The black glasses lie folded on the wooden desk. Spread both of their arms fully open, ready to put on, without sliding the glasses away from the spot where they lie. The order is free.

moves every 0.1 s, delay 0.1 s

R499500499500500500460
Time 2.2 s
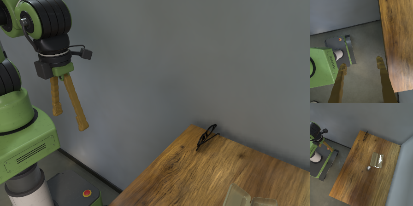C532 R441595377500600499581500441096e339470446

R506500501501500500460
R517500505501500499460
R530502508502501498500
R541504512503501498460
R547505514503501498460
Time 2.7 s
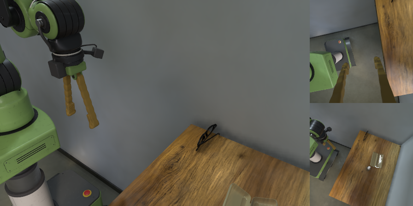C532 R454596381501600502580500440073e346469440

R547506515503501497460
R546506514503502496460
R547507514503502497460
R547508515504501497463
R547508514504501496500
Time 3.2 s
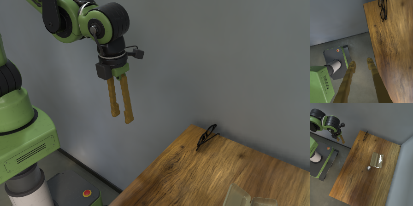C532 R477600388504600505579500438032e360469432

R547509514503501496500
R546509514503501497500
R547510514504501497500
R546510514504502497500
R546511514503502497500
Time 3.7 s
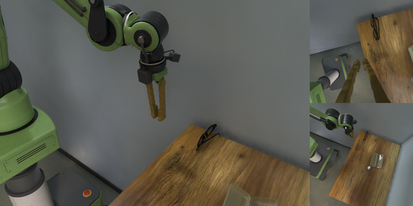C532 R505606397510599511577500436007e384473425

R546512514503501497500
R545511514503501497500
R545511513503501497500
R546512514503501497500
R546513514503501497500
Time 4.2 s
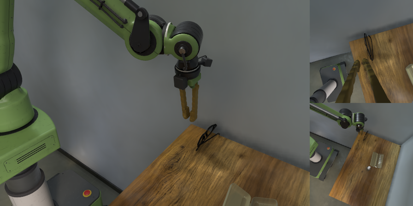C532 R531612406514598516576500434007e404480422

R545513513503501497500
R545513513503501497500
R539512512503501497500
R531509510502501497500
R519505505502501498500
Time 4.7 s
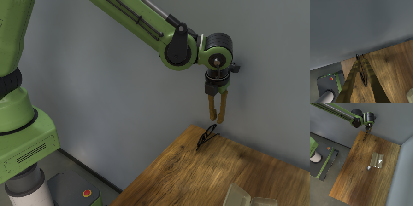C532 R552619413517597519575500433007e419488421

R507501501
hold
hold
hold
hold
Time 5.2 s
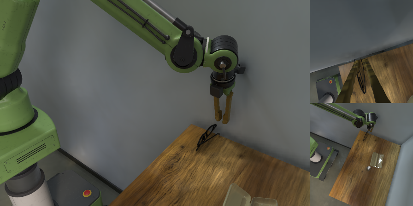C532 R555620414518596521574500433007e422491421

hold
R499498498
hold
hold
hold
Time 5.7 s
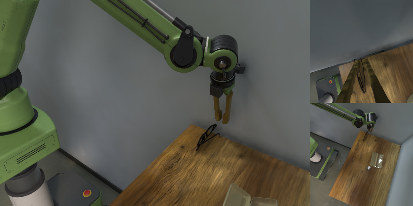C532 R555619413519596521574500433007e422490421

R500507498501500501500
R501515498502500503500
R502519498502500503500
R500518498502500503500
R499515498
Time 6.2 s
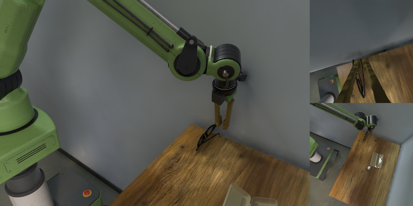C532 R556627413515596523574505433007e428495419

R499514498
R497511499
R497511498
R497509498
R498507499
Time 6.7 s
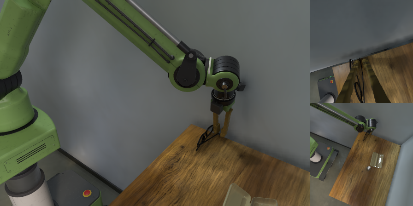C532 R555633412514596524574505433007e430497418

R498504500
R498501500
R499500500
R500500499500500500492
hold
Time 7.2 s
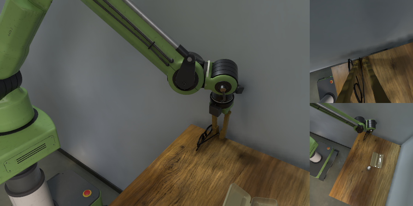C532 R554635413514596523574505433007e431497418

R499499499
hold
hold
hold
hold
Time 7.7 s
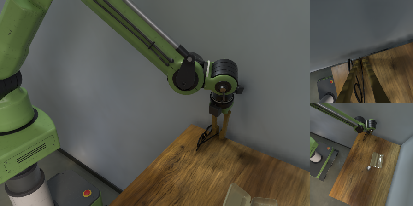C532 R554635412514596523574505433004e431497418

hold
hold
hold
hold
hold
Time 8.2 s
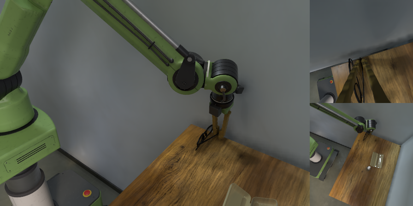C532 R554635412514596523574505433002e431497418

R499497499498500498500
R498496499497499496500
R496497497498500496500
R497499493499501498500
R500500491500505500500
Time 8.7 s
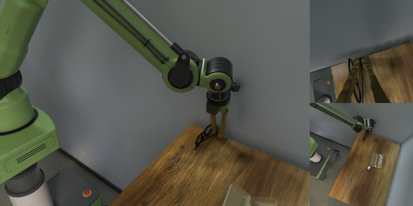C532 R553634411519596521574500433002e428495419

R504500490500509500500
R507499488500514500500
R508499485500517500500
R508500483500518500500
R508500482499518500500
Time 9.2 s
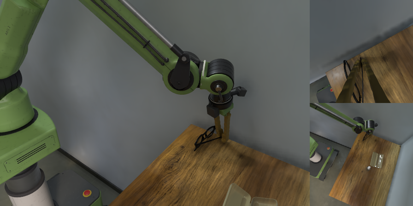C532 R557634404523596515554501416002e429496417

R506499482499518500500
R505499482500519500500
R503499481500519500500
R502500481500519500500
R501500481499518500500
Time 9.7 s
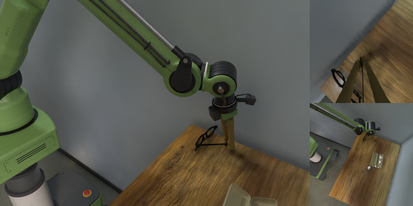C532 R560634396526596507525501403002e429496416

R500499481499518500500
R498499482500518500500
R497499482500518500500
R496500481500518500500
R494500481499518500500
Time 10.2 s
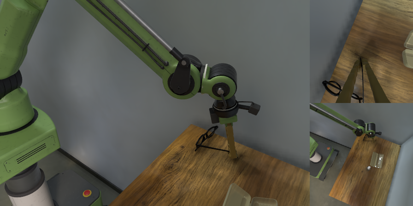C532 R559634386527596498490501400002e429496414

R493499482499519500500
R492499482500519500500
R491500483500518500500
R490500484500518500500
R491499487499515500500
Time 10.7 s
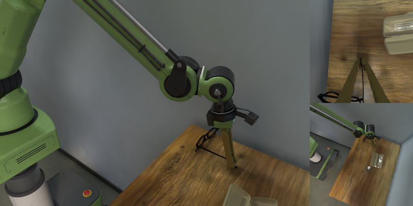C532 R555634377525596489457501410002e428496413

R493499490500512501500
R496500495500507501500
R498500498
hold
hold
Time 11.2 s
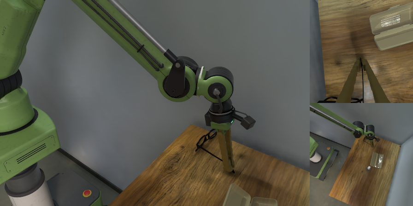C532 R553634374522596485444500417002e427495413

hold
hold
R498499497500502500500
R496499496499505500500
R495500495499506500500
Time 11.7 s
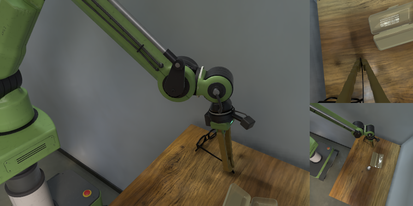C532 R552634373522596484441500419002e427495413

R496500495499505501500
R497500496500503501500
R499499499
hold
hold
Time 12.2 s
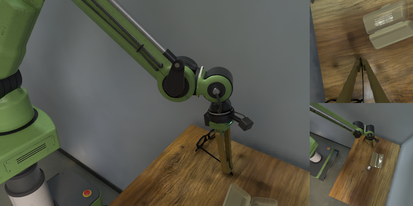C532 R551634372520596482437499422002e427495413

hold
hold
R499500499500500500510
R499500499500500500507
hold
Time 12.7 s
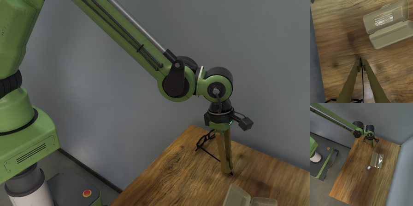C532 R551634372520596482437499422004e427495413

hold
R500492499
R499480500500501500500
R498474503502508499500
R497477509504519498500
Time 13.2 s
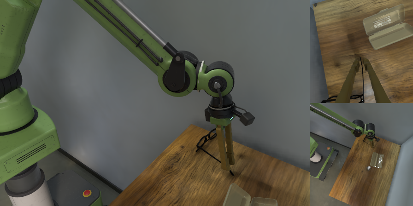C532 R551627373520596482433500426013e424493414

R496484513506526497500
R495491515506528497500
R495497514506528497500
R496500514506528497500
R495499514506528497500
